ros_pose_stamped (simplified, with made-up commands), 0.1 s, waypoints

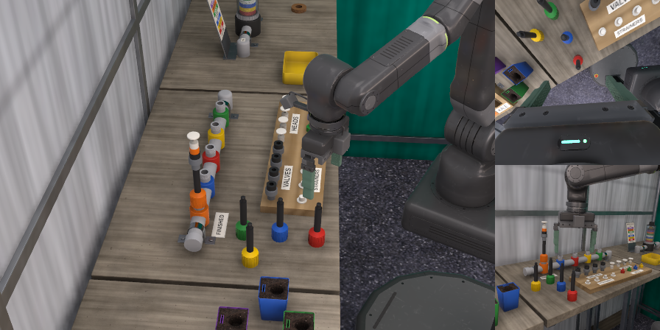R 260 401 191, 0 0 -100, 0 -100 0, 110. Base. Camera -189 1369 1063, 43 -66 -62, -84 -53 -1
pose: {position: {x: 0.2599, y: 0.4011, z: 0.1912}, orientation: {x: 1.000, y: 0.000, z: 0.000, w: 0.001}}
gripper: {position: 0.1100}
base: {forward: 0.0000, left: 0.0000, turn_left: 0.000}

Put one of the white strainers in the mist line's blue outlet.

pose: {position: {x: 0.2625, y: 0.3980, z: 0.1884}, orientation: {x: 1.000, y: 0.013, z: 0.000, w: 0.001}}
base: {forward: 0.0002, left: -0.0006, turn_left: 0.000}
